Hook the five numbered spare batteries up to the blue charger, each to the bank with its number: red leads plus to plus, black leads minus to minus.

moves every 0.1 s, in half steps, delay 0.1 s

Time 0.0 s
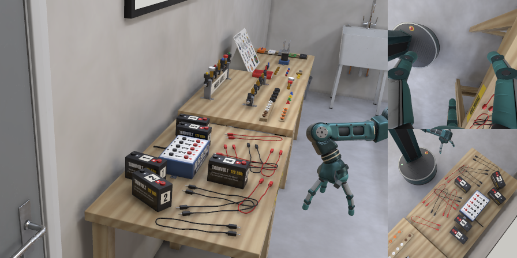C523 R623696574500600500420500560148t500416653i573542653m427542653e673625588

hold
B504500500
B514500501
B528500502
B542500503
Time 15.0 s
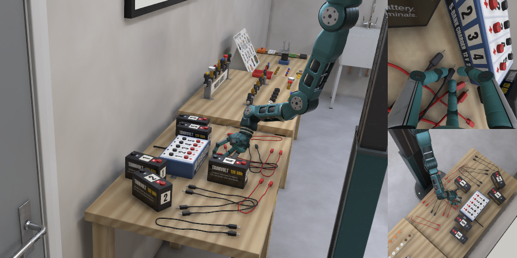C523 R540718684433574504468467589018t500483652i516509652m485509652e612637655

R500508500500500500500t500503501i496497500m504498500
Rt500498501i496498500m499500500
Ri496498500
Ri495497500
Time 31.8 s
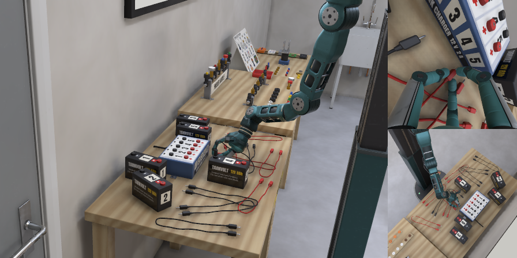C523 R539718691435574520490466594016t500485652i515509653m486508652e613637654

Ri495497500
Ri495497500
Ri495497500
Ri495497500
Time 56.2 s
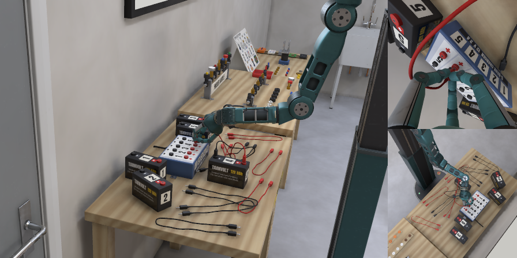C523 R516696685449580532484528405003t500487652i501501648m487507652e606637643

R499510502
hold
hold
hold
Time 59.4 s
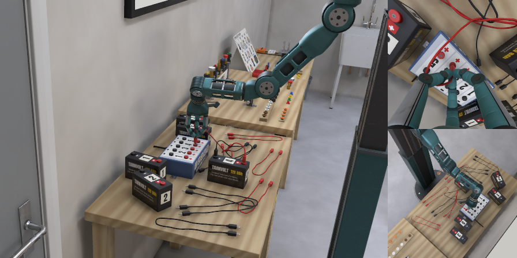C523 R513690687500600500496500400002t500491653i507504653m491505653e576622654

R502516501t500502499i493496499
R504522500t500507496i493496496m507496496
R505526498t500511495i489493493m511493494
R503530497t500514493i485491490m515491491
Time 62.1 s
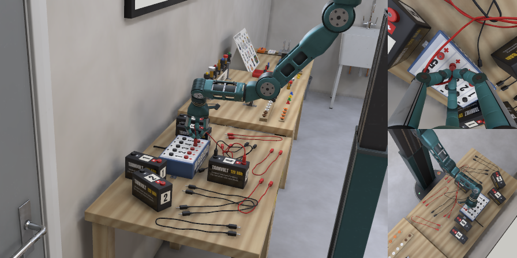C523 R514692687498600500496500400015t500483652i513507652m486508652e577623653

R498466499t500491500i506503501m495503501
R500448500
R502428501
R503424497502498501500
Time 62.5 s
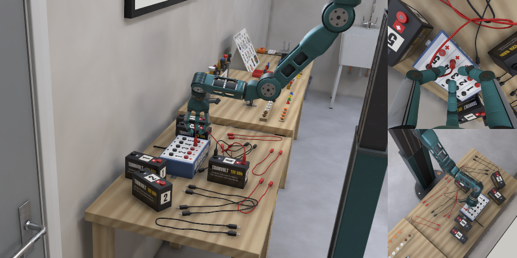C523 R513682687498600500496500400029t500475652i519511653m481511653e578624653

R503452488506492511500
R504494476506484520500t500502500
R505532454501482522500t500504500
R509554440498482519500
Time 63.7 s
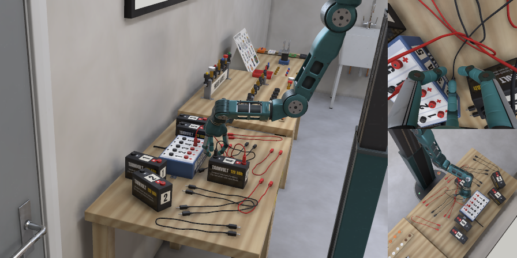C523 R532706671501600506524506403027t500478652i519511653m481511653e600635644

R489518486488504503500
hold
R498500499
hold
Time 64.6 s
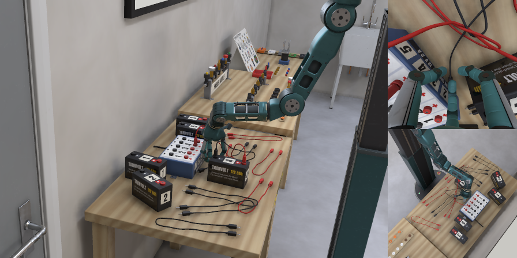C523 R531712669500600500522500402027t500478652i519511653m481511653e596634645

R500538500499500502500
R500526500
R500516500
R500508500
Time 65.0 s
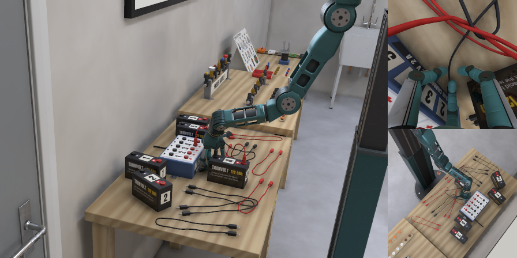C523 R531718669500600499522499402026t500478652i519511653m482510653e594633645

hold
hold
hold
Rt500501500i499499500m499500501
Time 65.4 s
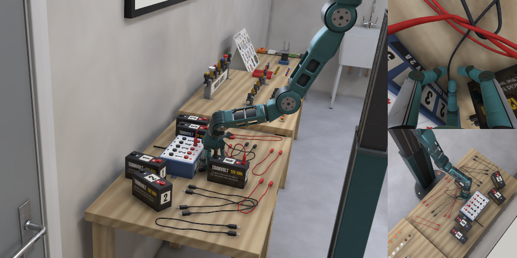C523 R531719669499600499522499402025t500479652i519511652m483510652e594633645

Rt500505500i496498500m503498500
hold
Rt500505500i496498500m504498500
Rt500505500i496498500m504498500
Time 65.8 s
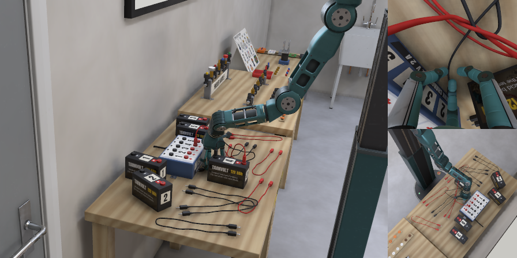C523 R531719669499600499522500402020t500482652i516509652m485509652e594633645

Rt500505500i496498500m504498500
Rt500505500i496498500m504498500
Rt500505500i496498500m504497500
Rt500505500i496498500m504497500
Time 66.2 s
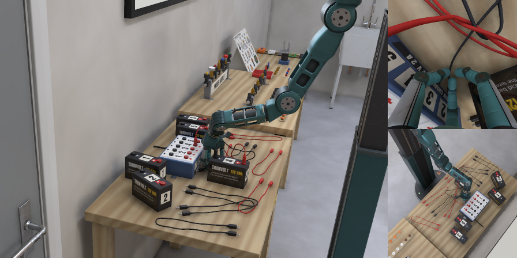C523 R531719670499600500522500402010t500487653i512507652m489507653e594633645

Rt500505500i496498500m505497500
Rt500506500i496497500m505497500
Rt500506500i496497500m505497500
Rt500506499i495497500m506497499
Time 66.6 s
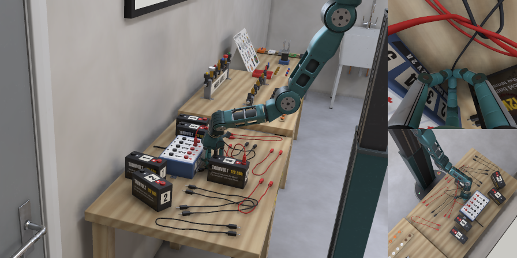C523 R530718670499600500522500402002t500491653i508505653m492505653e594633645

Rt500507499i495497500m507496499
Rt500507499i493496499
Rt500505497i495497497m506497497
Rt500509495i490494494m510494494
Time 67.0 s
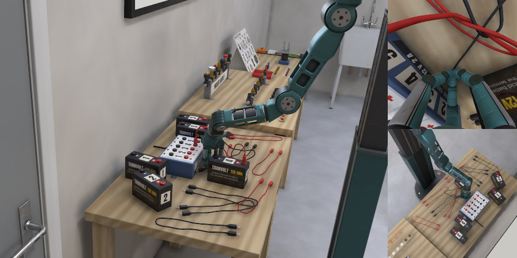C523 R530718669499600500522500402000t500493655i506504655m494504655e594633645

R504506500t500510495m511494494
R506498501
R517496505
R529498513
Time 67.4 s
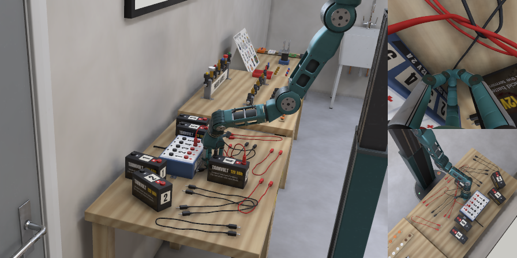C523 R531718670500600499522500402000t500494655i507504654m494504655e596634645

R537500516
R538500517
R527500512
R512500507
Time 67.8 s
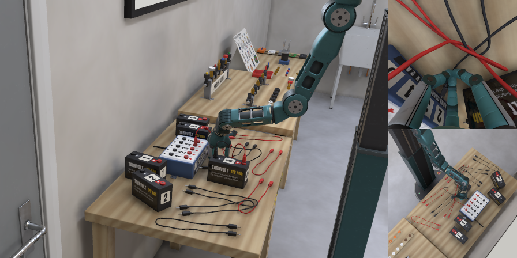C523 R538718673500600499522499402000t500493655i507504654m494504655e602635645

hold
hold
hold
R501502498
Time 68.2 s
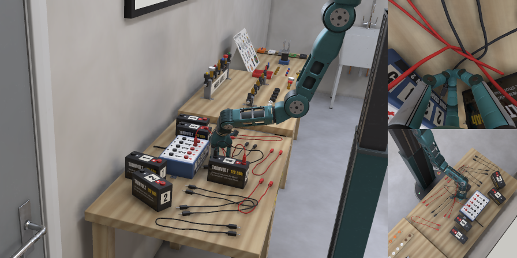C523 R539718673500600499522499402000t500493655i507504654m494504655e603636645

R500504500t500504496i495497496m506497495
R500502500t500493498i504503498m496503497
R500494500t500486498i511506498m489506498
R500470500t500487499i511506499m489507499
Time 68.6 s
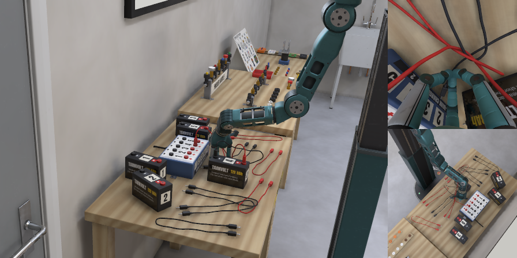C523 R539718673500600499522500402002t500490653i508505653m492505653e603636645

R500444500
R502428501
R500426500i502501500m498501500
R500454500
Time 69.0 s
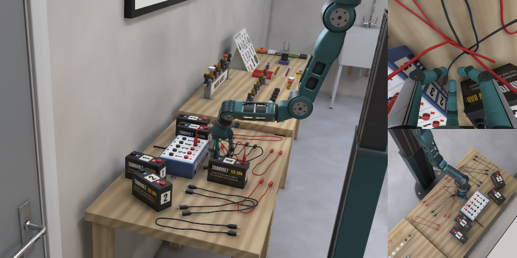C523 R539706673499600500522500402025t500479653i518510653m482510653e606637645

R498482499
hold
hold
hold
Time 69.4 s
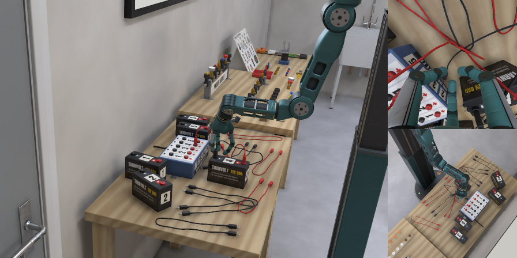C523 R539702673500600499522499402025t500479653i518510652m482511653e607637644

hold
hold
hold
R497484507496510505500
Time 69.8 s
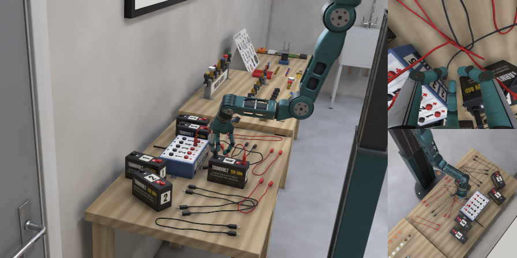C523 R539702673500600499522500402025t500479653i518510652m482511653e607637644

R491466516490524509500
R487444525484538512500
R484432528478544515500
R485426530477548518500
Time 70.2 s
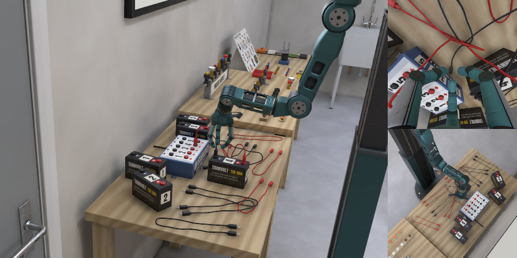C523 R536694676492599492503492400025t500479653i518510652m482511653e606636646

R484424532477550518500
R484424532475550517500
R482422531475550517500
R485422530475548517500
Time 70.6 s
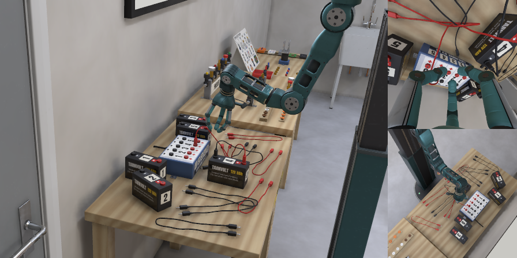C523 R532676683471594480467471410025t500479653i518510652m482511653e601634652

R487424529477546518500
R490440524481538514500
R493462516488526508500
R494480508494512504500
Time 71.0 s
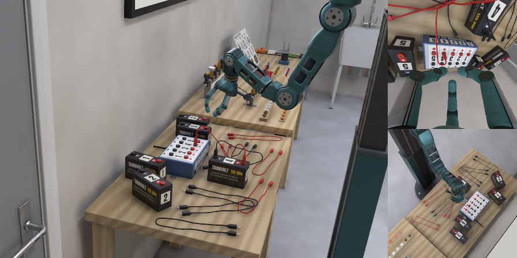C523 R529663688456587478448456427025t500479653i518510652m482511653e597633657

hold
hold
hold
B504500500
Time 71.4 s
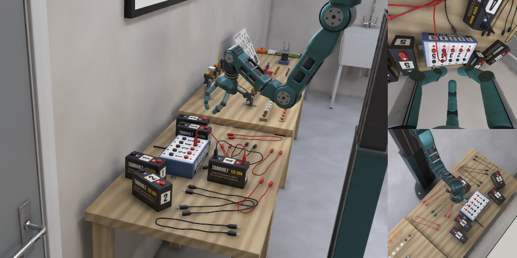C523 R529662688455587478448455428025t500479653i518510652m482511653e597632658

B515500500
B530500499
R493504501 B545499494
B555499490
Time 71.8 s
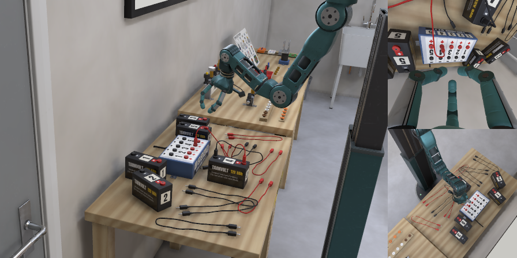C523 R522662688455586477449454427025t500479653i518510652m482511653e591632659

B559499492
B557498494
B549498494
B538498496
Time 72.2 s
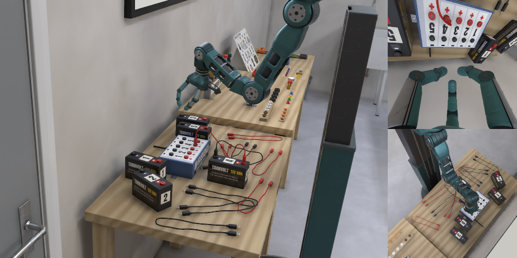C523 R495663698456587477448455427025t500479653i518510652m482511653e564632667

B522498498
hold
hold
hold
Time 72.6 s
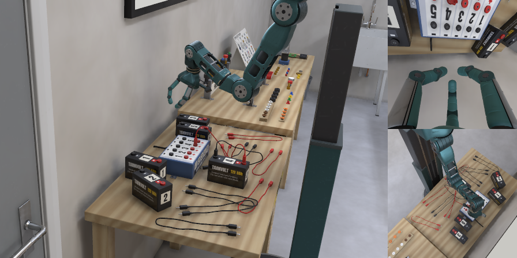C523 R491663700456587478447455428025t500479653i518510652m482511653e559632669

hold
hold
hold
hold
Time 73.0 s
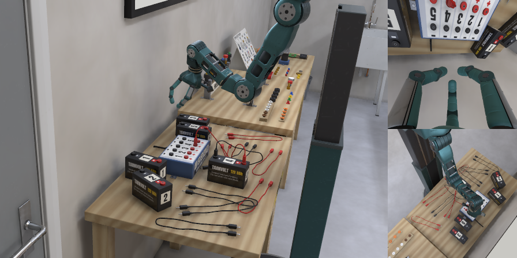C523 R492662700455587478448455428025t500479653i518510652m482511653e559632669

hold
hold
hold
R503504499491512505500 B500500500
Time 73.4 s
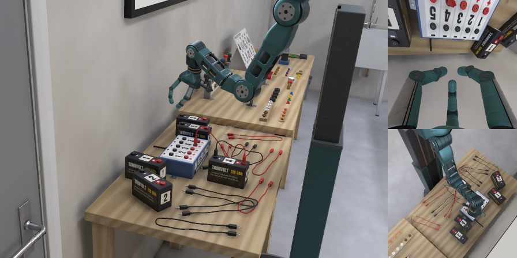C523 R492662699455587478448455428025t500479653i518510652m482511653e559632669

R504510500482524512500
R508510497472534518500
R511504494464542523500
R517500492458546525500
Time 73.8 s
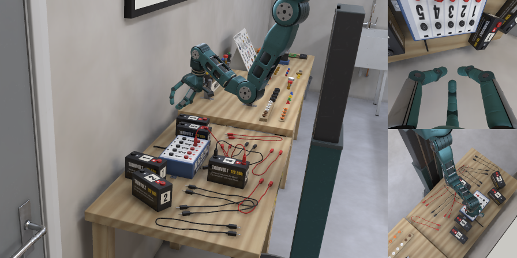C523 R492664699440576475440437450025t500479653i518510652m482511653e565634669

R521500492457546523500
R525500493454546519500
R528502495454548515500
R531504494456548511500
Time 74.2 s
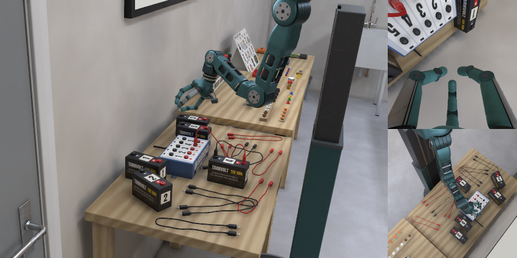C523 R497663697422558477441419494025t500479653i518510652m482511653e575637665

R534508493456548507500
R534508491455550504500
R531508489454548502500
R527508488454548502500
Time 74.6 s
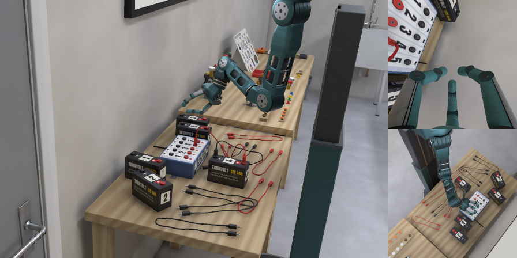C523 R503664696414550489450423540025t500479653i518510652m482511653e583638658

R523506486452548499500
R520504485450546494500
R518502484451544492500
R514500482449544491500
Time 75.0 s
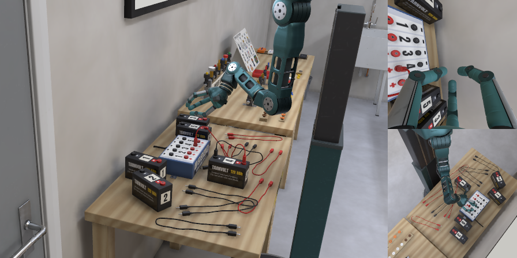C523 R508665693414551501468445577025t500479653i518510652m482511653e587639652

R512498481448542488500
R510496482447540486500
R510496482448538484500
R513498486448538479500
